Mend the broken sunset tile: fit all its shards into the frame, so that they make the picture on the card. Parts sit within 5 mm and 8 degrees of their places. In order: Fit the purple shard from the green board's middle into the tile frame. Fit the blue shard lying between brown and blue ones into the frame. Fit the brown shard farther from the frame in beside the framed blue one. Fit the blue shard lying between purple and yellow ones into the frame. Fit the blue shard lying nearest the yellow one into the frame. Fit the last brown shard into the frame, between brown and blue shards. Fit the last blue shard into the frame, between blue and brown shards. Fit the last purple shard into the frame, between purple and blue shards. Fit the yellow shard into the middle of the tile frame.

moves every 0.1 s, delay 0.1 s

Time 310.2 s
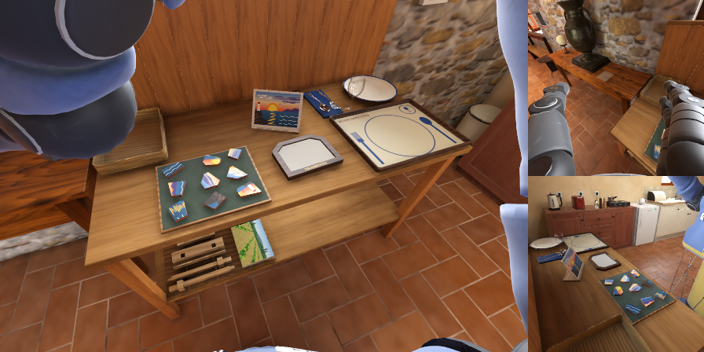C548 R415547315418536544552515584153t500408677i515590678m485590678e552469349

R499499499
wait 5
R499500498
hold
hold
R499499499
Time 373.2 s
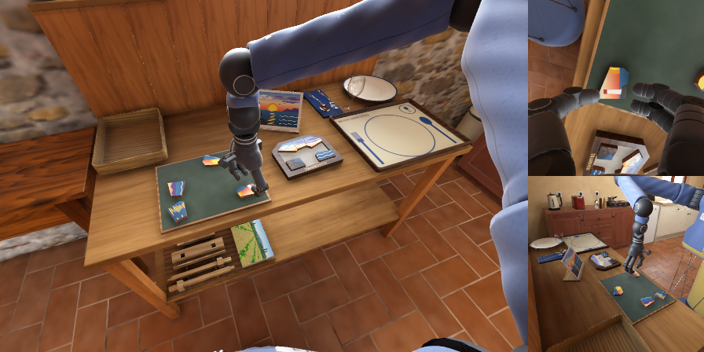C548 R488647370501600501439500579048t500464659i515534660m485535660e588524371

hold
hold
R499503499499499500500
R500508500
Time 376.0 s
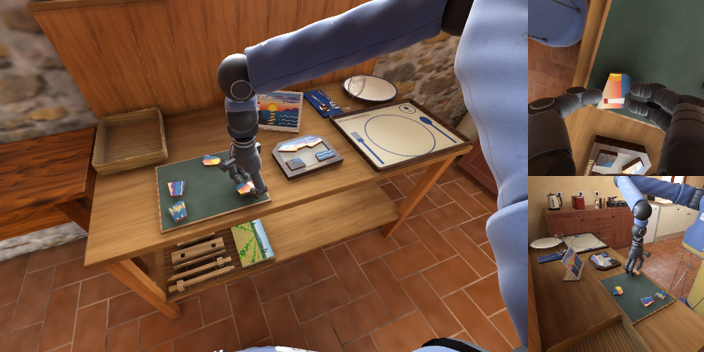C548 R489648371500600500436500577041t500468659i515530660m485531660e589524371

R508486509500481500500
R512489513500472500500
R515492516500465500500e512489494
R517494518500461499500e512488494
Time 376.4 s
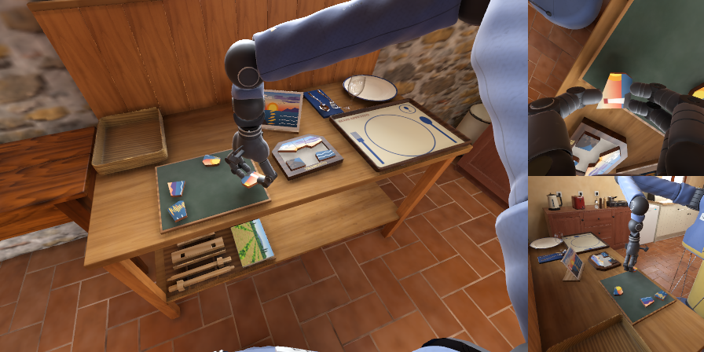C548 R494644376500600500411500546041t500468659i515530660m485531660e594519368

R517495519500460499500e512490494
R517497519500460500500e513489493
R517497519501459500500
R518497518501459500500
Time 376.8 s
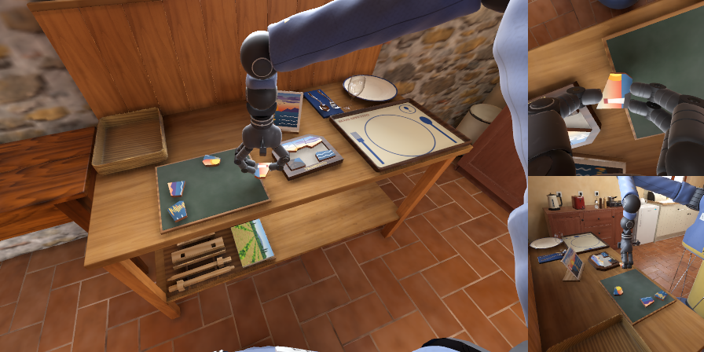C548 R502643385500600500401500486041t500468659i515530660m485531660e599513365

R517497518501460500500e509491494
R517498519500460500500e507490494
R517499518500459499500e506492495
R517500519501459500500e506492495
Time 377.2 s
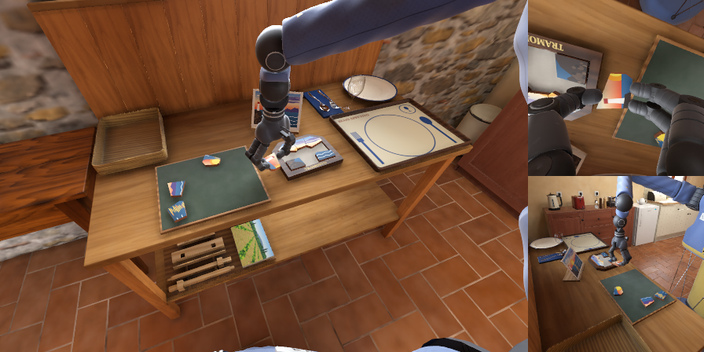C548 R510642394500600500428500431041t500468659i515530660m485531660e602509363

R517500518501460500500
R518500518501459500500
R518501519501458499500e502494497
R517501519501459499500e503498498
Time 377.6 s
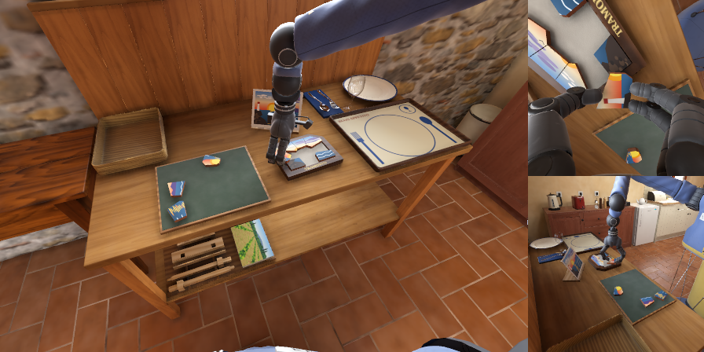C548 R517643401500600500475500403041t500468659i515530660m485531660e604506361

R515502517500464500500e509509500
R513504513500471500500e508511501
R509505509501480500500
R504505504501488500500
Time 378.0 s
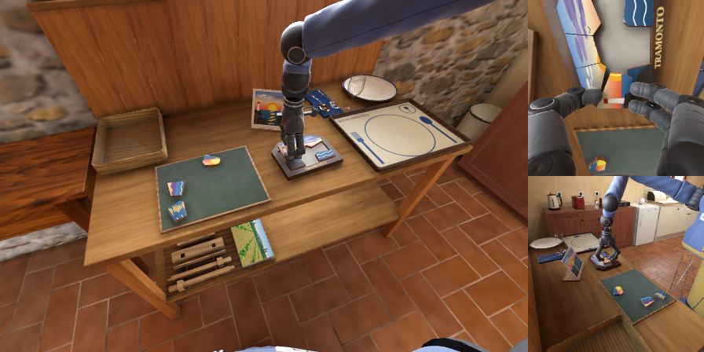C548 R524646409500600500527500404041t500468659i515530660m485531660e607507360

R501502501
hold
hold
R500500499
R500502499
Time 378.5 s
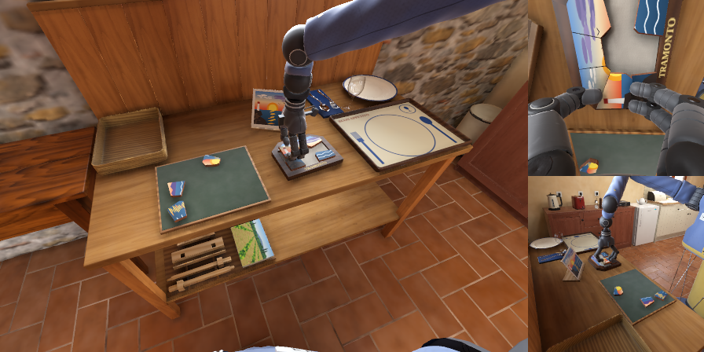C548 R524647409500600500531500405041t500468659i515530660m485531660e607508360

R499504499
R499505499
R499505499
R499505499
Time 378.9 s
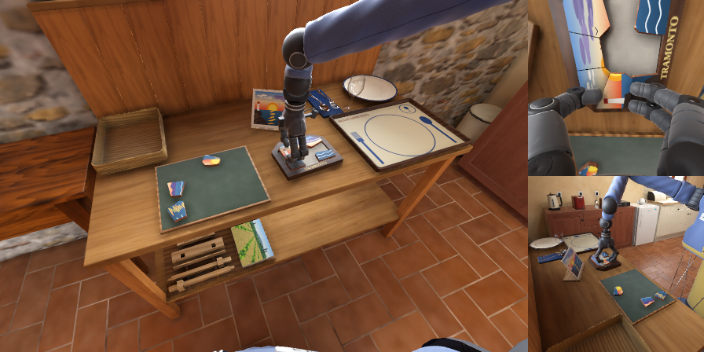C548 R525649409500600500531500405041t500468659i515530660m485531660e607509361

R498503499
R498501499
hold
R499499499
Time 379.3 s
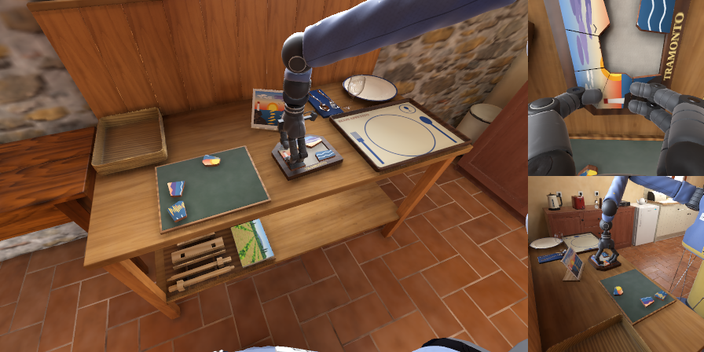C548 R524651409500600500531500405040t500468659i515530660m485531660e607510362

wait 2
Rt500504499i500498499m500497499
Rt500500501i500499500m500499500
Rt500498500i500502500m500502500
Rt500497500i500503500m500503500
hold
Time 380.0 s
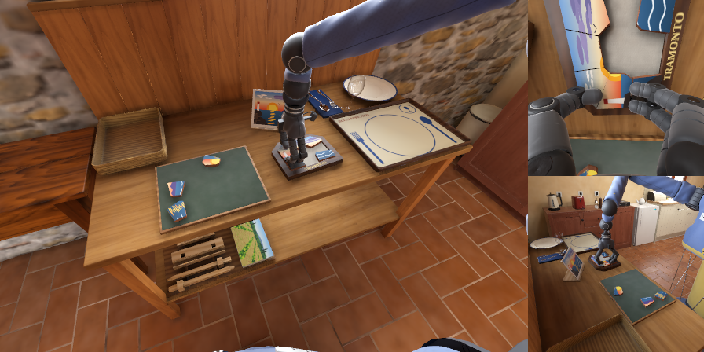C548 R524651409500600500531500405042t500467659i515530660m485532660e607510362

Rt500498500i500503500m500503500
Rt500498500
hold
Rt500499500m500502501
Ri500502501
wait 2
R499497499
R499494499
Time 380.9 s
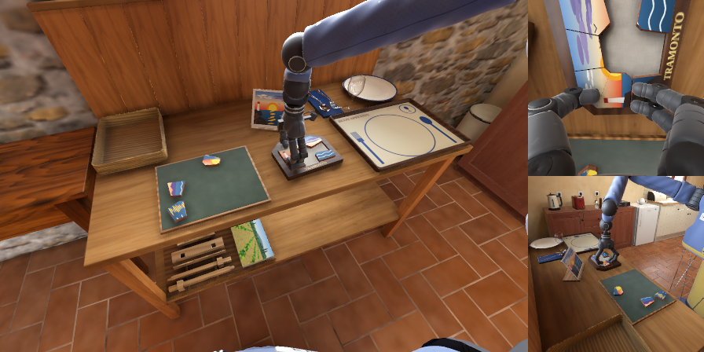C548 R524651409500600500531500405048t500464659i515533660m485535660e607510362

R499491499i500501500m500499500
R499488498
R495487495504502501500i500500499m500499499
R488487491508505502500
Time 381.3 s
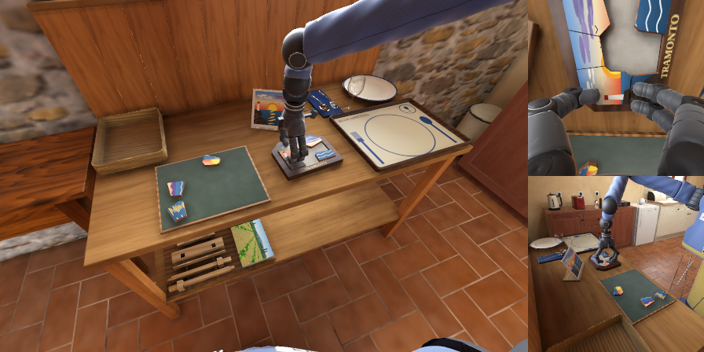C548 R524647409500600501530501405048t500464659i515535661m485535661e608508360

R478487482513508504500e508495495
R468487475519512507500e507495495
R459487468521516512500e504500498
R453488464521517516500e496505504
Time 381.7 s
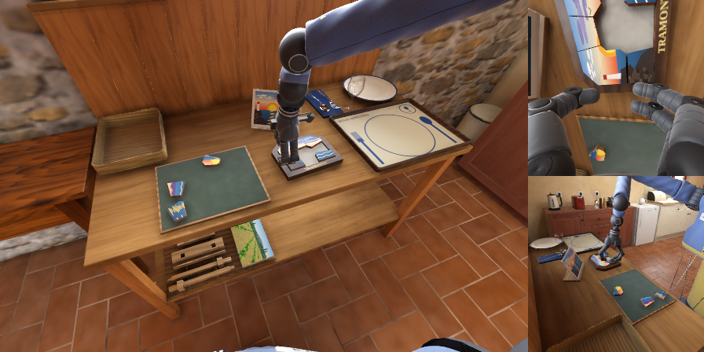C548 R513642401493597525515526404048t500464659i515534660m485534660e610505358

R450489463517517518500e486510510
R449492463511516519500e476511513
R449495464504516519500e469509514
R449497465498515517500e465510515
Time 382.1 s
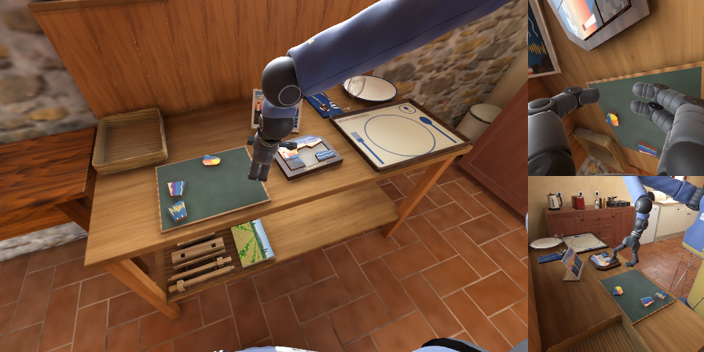C548 R491638386478585549481545413048t500464659i515534660m485535660e597508364

R449499465493514515500e463509514
R450501465489515513500e460508512
R449503466484516509500e454506510
R448506467479516504500e451507509
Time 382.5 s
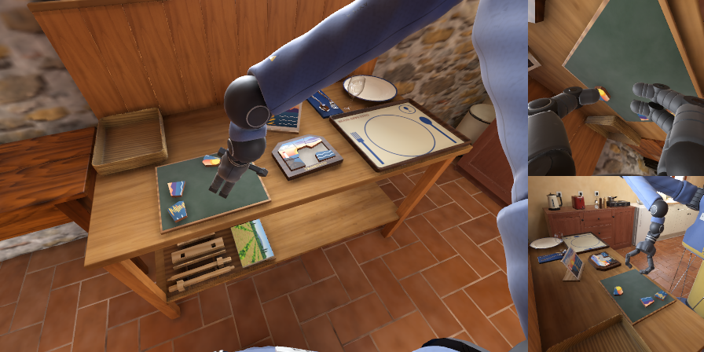C548 R469638371472585544452527417048t500464659i515534660m485535660e576510369

R447508467476516497500e443507508
R448510468474517492500e437511506
R454511472477516489500e436515503
R462511477481513488500e441516500
